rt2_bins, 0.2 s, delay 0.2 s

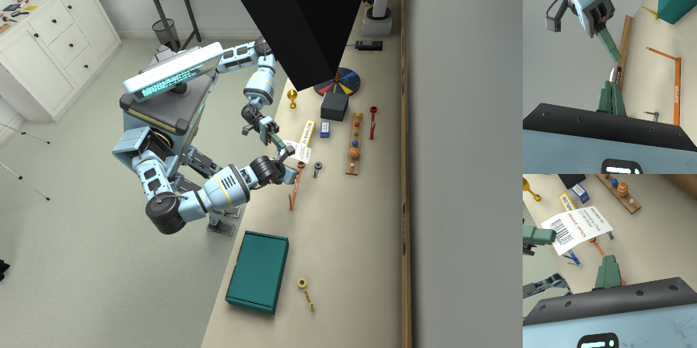R 595 -180 200, 27 59 -76, 91 -42 0, 0. L 536 -81 214, 75 -65 -10, -13 0 -99, 0. Base. Camera 767 -801 1082, -26 54 -80, 96 25 -14

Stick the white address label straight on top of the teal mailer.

0 128 128 128 128 128 128 255 128 128 128 128 128 128 254 124 99 128
